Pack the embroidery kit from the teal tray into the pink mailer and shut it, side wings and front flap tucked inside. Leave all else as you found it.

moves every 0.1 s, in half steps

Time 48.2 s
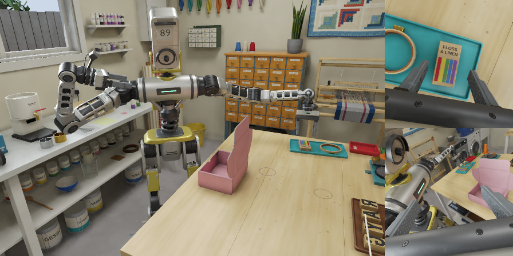C521 R435547505589526539538507408110e359592515 L645636564489591461404500528071e585593612

L503542500501496499500
L501548496
L498544490500498500496
L497538489
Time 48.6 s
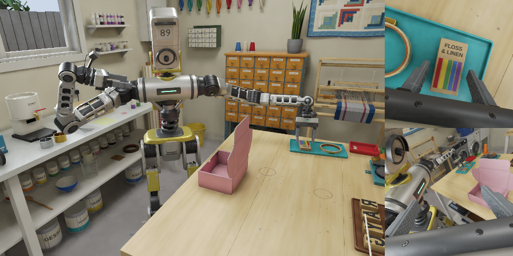C521 R435547505589526538538507408110e359592515 L645647562490592461403500526067e584596611

L497532489
L498518493
hold
hold
L500500500500500500483
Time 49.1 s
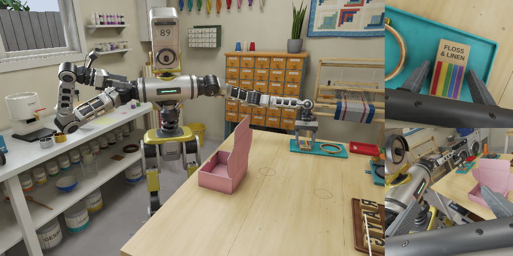C521 R435547505589526538538507408110e359592515 L645650561490592461403500526067e584597610

hold
hold
hold
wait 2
L500476500500500500497
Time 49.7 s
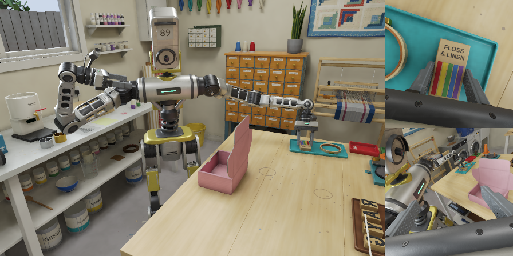C521 R435547505589526538538507408110e359592515 L645650561490592461403500526052e584597610

L499448501
L493428507
L489418512500500500497
L489416515
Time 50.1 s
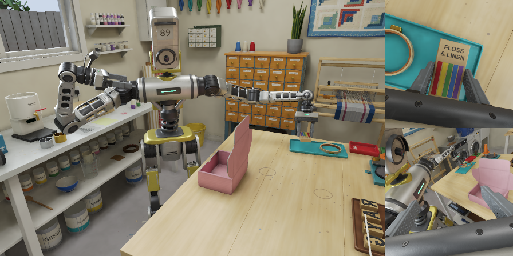C521 R435547505589526539538507408110e359592515 L644635563490592461403500526051e584594613

L489420515
L489436512
L492454509
L496476504
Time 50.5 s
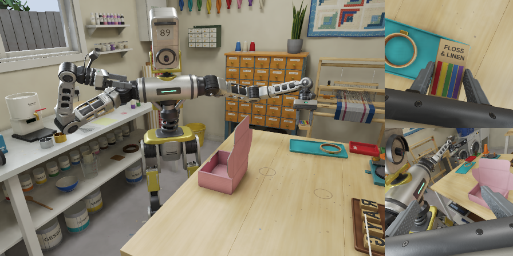C521 R435547505589526539538507408110e359592515 L642621565490592461403500526051e584591615

hold
hold
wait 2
B499500497
B497500488
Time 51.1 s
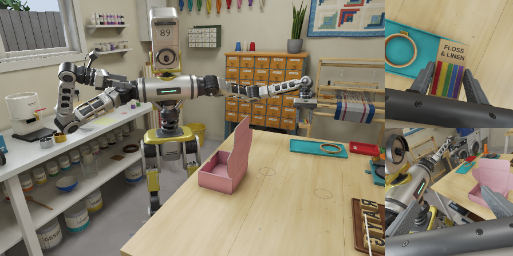C521 R434547505589526538538507408110e358592516 L641620565490592461403500526051e584591615

B495500475
L499498499 B492500463
L500500497 B489501452
R499500501 B487501442
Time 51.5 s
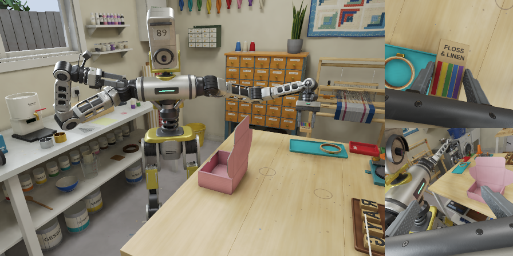C521 R427547511592526531530507405110e351592531 L638620552486592462406500534051e586591605

L500500500 B486501435
R499500501 L499498499 B485501430
B484501427
L500500500 B484501427
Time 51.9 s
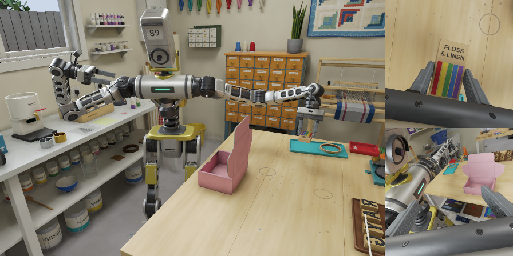C521 R412547526596526511509507401110e341592563 L627620523479592466415500553051e587591585

B484501429
B485501433
R500500500 B487501440
B489500449
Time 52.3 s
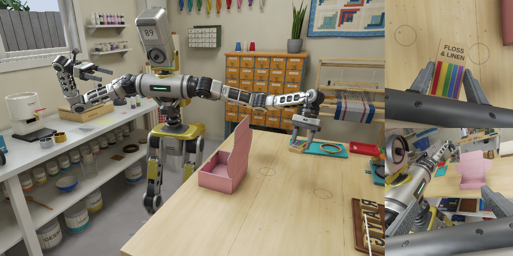C521 R399547548596526488486507401110e339592595 L607620494471592472430500572051e584591566

L501500501 B491500459
B493500471
R501500499 B496500483
R503500497 L503502503 B497500496
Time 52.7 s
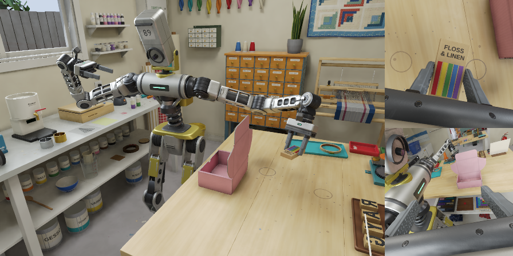C521 R395547558594526479476507403110e340592610 L598620484469592475437500578051e581591558

B489500506
L501500501 B474500513
B460500519
B450499523
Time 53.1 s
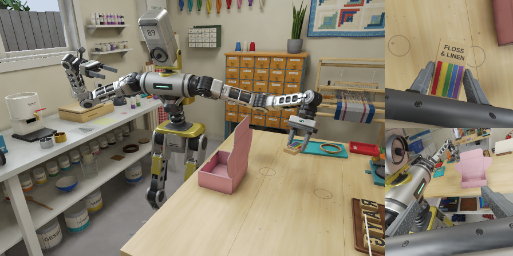C521 R402547564595526482480507402110e344592615 L607620498470592474435500576051e587591571

L503500503 B445498526
B444498526
R500500500 B449499524
B458500520
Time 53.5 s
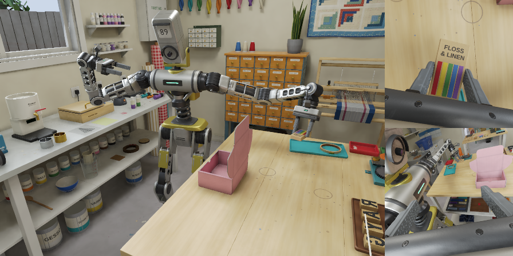C521 R415547582596526490488507401110e354592627 L625620532472591471429500570051e599591603

L498500496 B470500514
R497502497 L497500494 B485500507
hold
R497502494 L497500494
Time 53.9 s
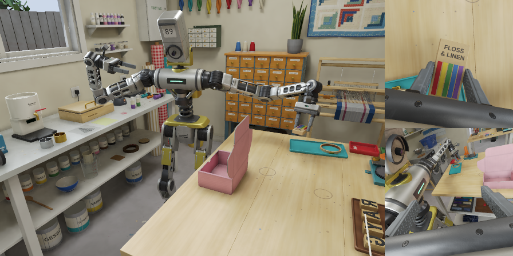C521 R419547588596526492490507401110e357592632 L630620544472591470427500568051e603591614

hold
hold
hold
hold
hold
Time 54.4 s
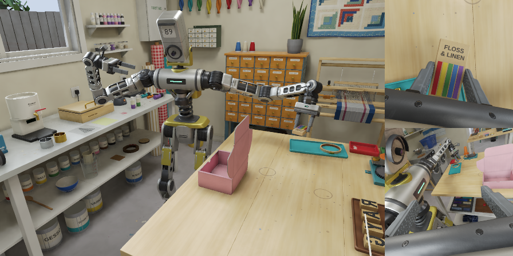C521 R419547587596526492490507401110e356592632 L630620543473592470427500568051e603591614

hold
hold
Le495512493
hold
L499500499e494518489
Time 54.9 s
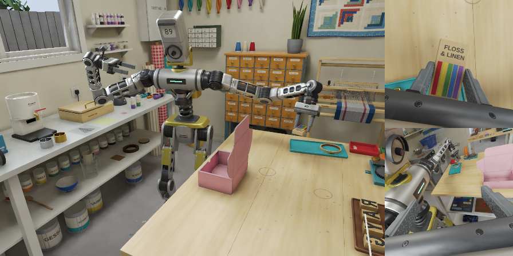C521 R419547587596526492490507401110e357592632 L630620543473592471427500568051e602592613

L480506498501492499500e487536496
L456516495504480496500e482546516
L435524494505472494500
L425526493505466494500
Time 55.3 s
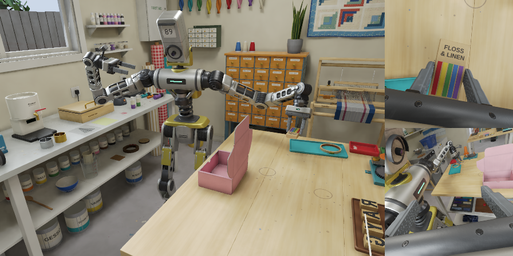C521 R419547587596526492490507401110e357592632 L619624542481593469417501555051e599601616

L422526493507464493500
L422528493508464494500
L419528493507464495500
L419524493505464494500
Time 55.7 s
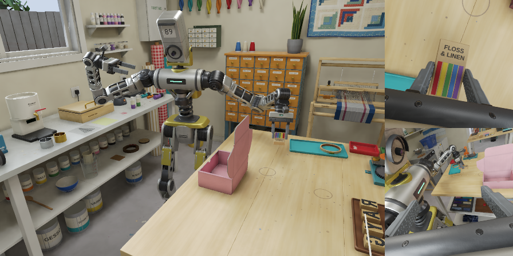C521 R419547587596526492490507401110e357592632 L601630541495596471405504530051e595608621

L418520492505464494500
L413516491505464494500
L406508490505464494500e499504466
L402500488504464496500
